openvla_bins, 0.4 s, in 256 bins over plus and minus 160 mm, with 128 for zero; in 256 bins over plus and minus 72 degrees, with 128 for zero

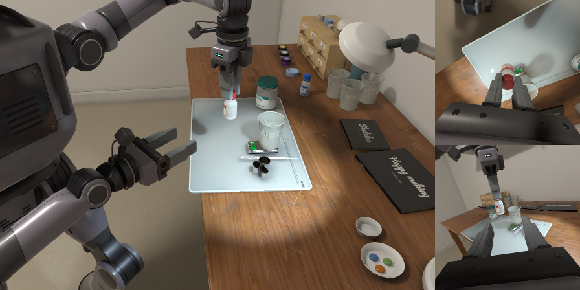R -77 -9 757, 73 -42 54, 68 45 -58, 56. L 31 -128 855, 0 79 61, 55 -51 66, 22. Camera 606, 0 -80 -60

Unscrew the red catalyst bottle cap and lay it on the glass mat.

128 128 128 128 128 128 152 92 163 80 128 153 147 0
